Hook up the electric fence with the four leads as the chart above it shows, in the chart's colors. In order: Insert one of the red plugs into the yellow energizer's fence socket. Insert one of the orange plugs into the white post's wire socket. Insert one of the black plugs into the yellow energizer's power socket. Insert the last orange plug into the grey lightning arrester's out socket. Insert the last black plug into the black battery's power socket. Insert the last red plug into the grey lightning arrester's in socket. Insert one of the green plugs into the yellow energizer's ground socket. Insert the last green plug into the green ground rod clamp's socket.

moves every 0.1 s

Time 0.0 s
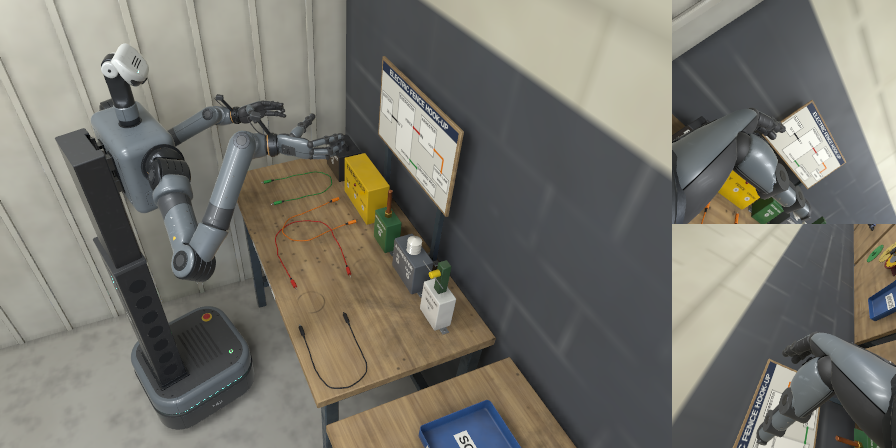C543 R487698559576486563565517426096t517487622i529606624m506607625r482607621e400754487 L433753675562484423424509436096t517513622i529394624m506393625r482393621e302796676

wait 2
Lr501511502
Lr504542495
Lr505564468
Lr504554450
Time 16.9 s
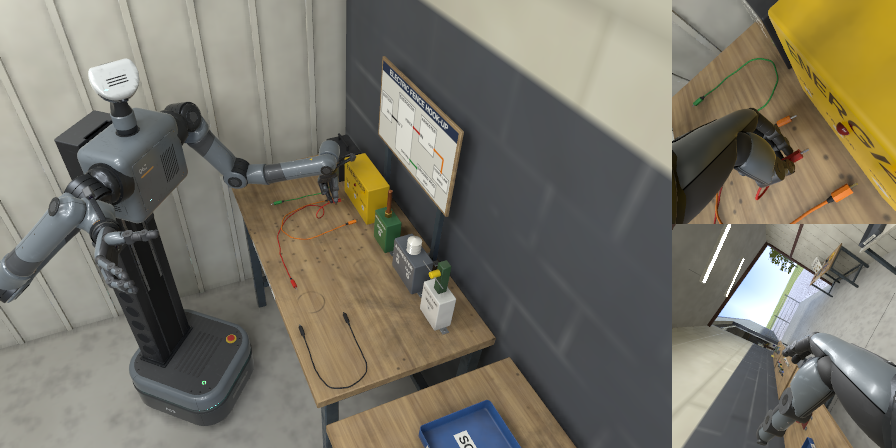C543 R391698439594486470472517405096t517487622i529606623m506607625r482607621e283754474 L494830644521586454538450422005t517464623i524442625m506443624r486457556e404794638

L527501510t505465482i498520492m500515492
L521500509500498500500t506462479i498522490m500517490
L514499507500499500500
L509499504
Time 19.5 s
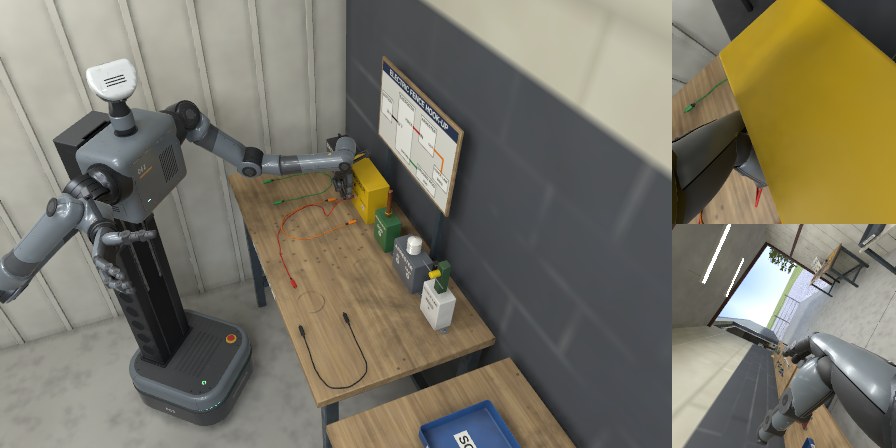C543 R390698439594486470472517405096t517487622i529606623m506607625r482607621e283754474 L507831649520587454540450423005t514463622i524442625m506441624r486457556e418783640

hold
hold
hold
L509499502501503497500
L509500503501505496500
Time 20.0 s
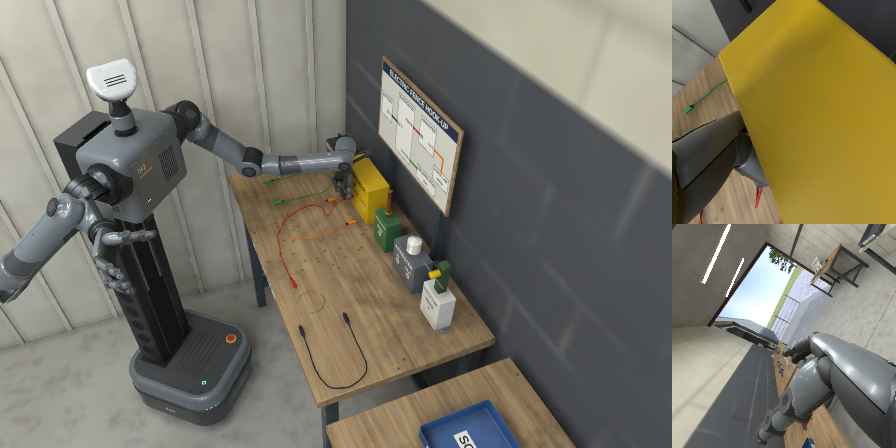C543 R390698438594486470472517405096t517487622i529606623m506607625r482607621e283754474 L507831649520587454538450422005t514463622i524442625m506441624r486457556e418783640

L509500502500501497500
L509499501499496499500
L510499501499494501500
L510499501500495500500
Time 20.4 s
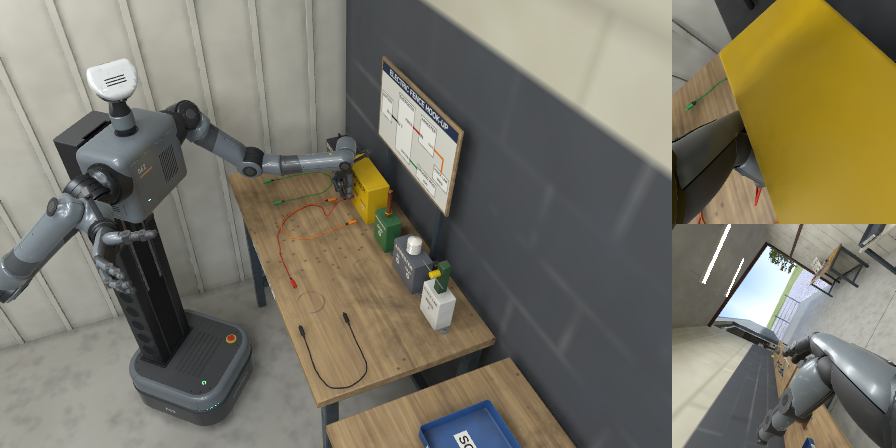C543 R390698439594486470472517405096t517487622i529606623m506607625r482607621e283754474 L507831649521586454543450425004t513462622i524442625m506440625r486457556e418783639

L509499501501499498500
L509499502501504497500
hold
hold
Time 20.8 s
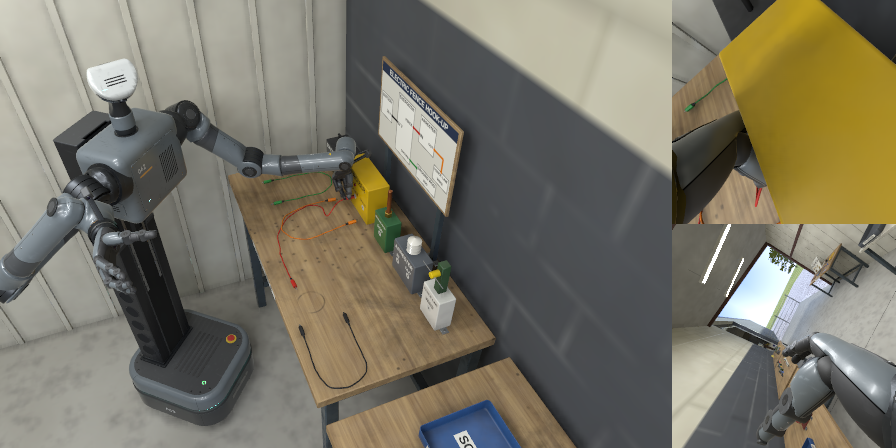C543 R390698439594486470472517405096t517487622i529606623m506607625r482607621e283754474 L507831649520586454541450424004t513462622i524442625m506440625r486457556e418783639

L504500501500500499500t508466482i498520491m500518490
L500500501500500500500t507472487i499517493m500515492
L500500501t505479492i499513495m500511495r500499499
L500500500500500500500t504486495i499509496m500507497
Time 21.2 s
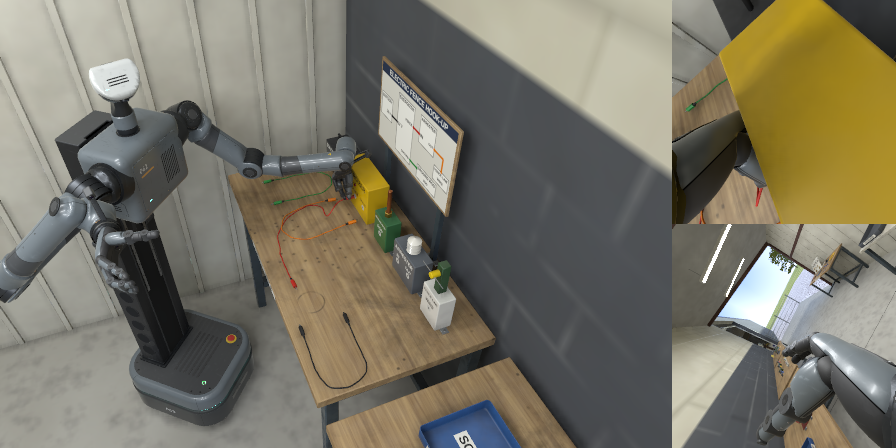C543 R391698439594486470472517405096t517487622i529606623m506607625r482607621e283754474 L506831649520587454541450424005t514463623i524442625m506441624r486457556e417784639

L501500499t503491497i499507497m500505498
L502501499500501499500t503493498i500505498m500503499
L502501498500502498500t502495499i500504499m500502499r500501501
L502502498t501495499r500501502
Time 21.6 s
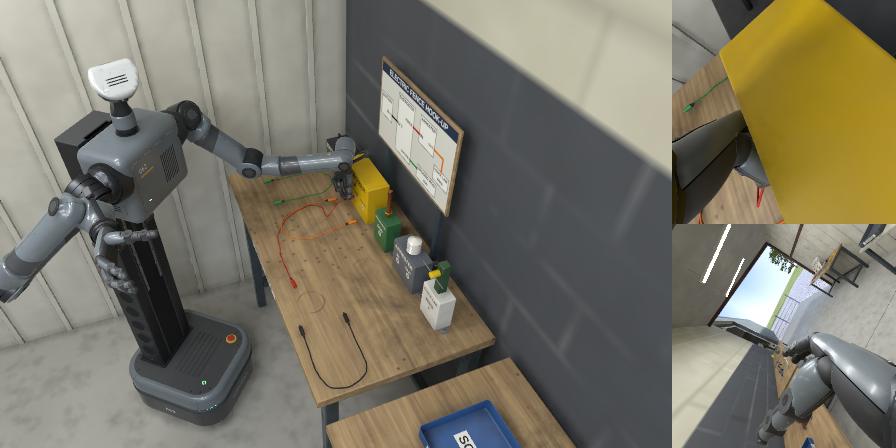C543 R391698439594486470472517405096t517487622i529606623m506607625r482607621e283754474 L506831648521586454539449423008t515465623i525441625m506440625r486457556e417784639

L502502498501501499500t501496499i500504499m500501499r500501503
L502502497501501499500t501497499i500504499m500501500r500501503
L501503497500501499500i500503499r500501503
Lr500501503
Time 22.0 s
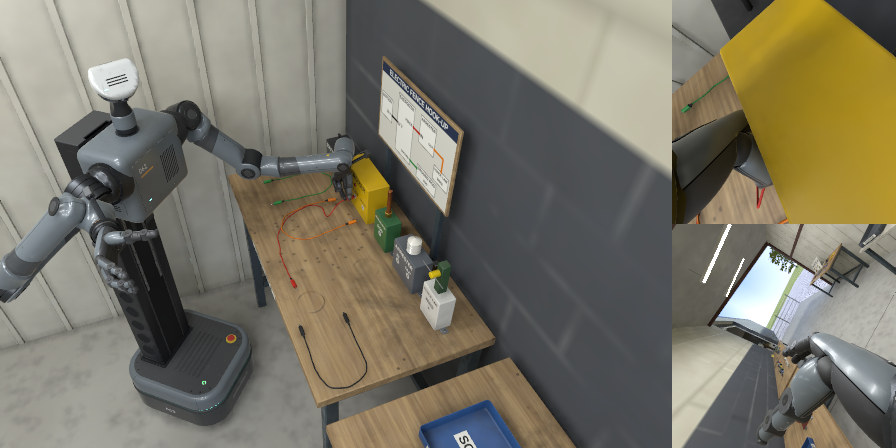C543 R391698439594486470472517405096t517487622i529606623m506607625r482607621e283754474 L506831648522586454538449423008t515465623i525441625m506440625r487458559e416785639

L500502497t501498500r500501503
L499502497m500501500
Lr500501502
L498502497
